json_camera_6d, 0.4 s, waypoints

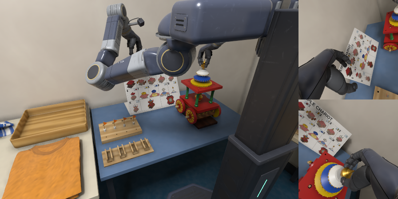R 322 -208 949, 4 87 50, -36 -45 82, 24, tips 16 26 125, 24 64 125, 7 65 126, -10 43 56, -22 42 51. L -76 -244 879, 1 87 50, -41 46 -79, 54, tips 15 -12 125, 24 -81 126, 6 -81 126, -10 -40 66, -22 -39 60. Base. Camera 625, -2 -87 -49
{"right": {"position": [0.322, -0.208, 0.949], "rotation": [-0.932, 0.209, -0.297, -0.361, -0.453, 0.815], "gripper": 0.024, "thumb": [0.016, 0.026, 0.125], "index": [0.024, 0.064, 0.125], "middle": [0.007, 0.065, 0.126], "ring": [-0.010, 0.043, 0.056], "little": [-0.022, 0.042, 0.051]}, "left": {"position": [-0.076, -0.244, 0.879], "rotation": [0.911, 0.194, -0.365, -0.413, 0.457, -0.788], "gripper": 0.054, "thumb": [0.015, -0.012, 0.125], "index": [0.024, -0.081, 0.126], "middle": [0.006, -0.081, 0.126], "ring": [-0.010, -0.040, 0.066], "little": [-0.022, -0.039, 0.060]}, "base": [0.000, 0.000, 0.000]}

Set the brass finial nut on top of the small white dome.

{"right": {"position": [0.322, -0.205, 0.951], "rotation": [-0.932, 0.208, -0.297, -0.361, -0.453, 0.816], "gripper": 0.010, "thumb": [0.016, 0.039, 0.121], "index": [0.023, 0.060, 0.124], "middle": [0.006, 0.058, 0.123], "ring": [-0.010, 0.043, 0.056], "little": [-0.021, 0.040, 0.053]}, "left": {"position": [-0.076, -0.244, 0.879], "rotation": [0.907, 0.199, -0.372, -0.422, 0.454, -0.785], "gripper": 0.054, "thumb": [0.015, -0.012, 0.125], "index": [0.024, -0.080, 0.126], "middle": [0.006, -0.081, 0.126], "ring": [-0.010, -0.040, 0.065], "little": [-0.022, -0.039, 0.060]}, "base": [0.000, -0.001, 0.000]}
